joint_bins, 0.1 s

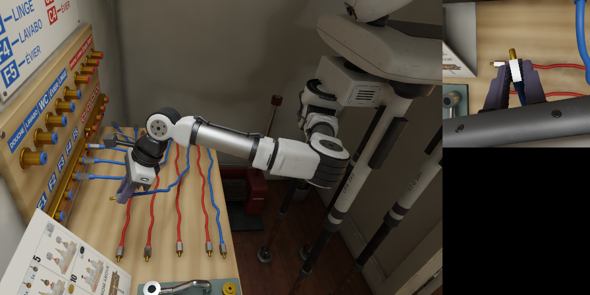R joints -70 101 86 91 -86 -71 -35, 841 242 166, 45 9 -89, 19 -98 -1, 18. Torso joints 643. Camera 737 754 709, -19 -78 -60, -98 15 12

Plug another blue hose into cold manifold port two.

138 125 127 111 125 127 147 0 128
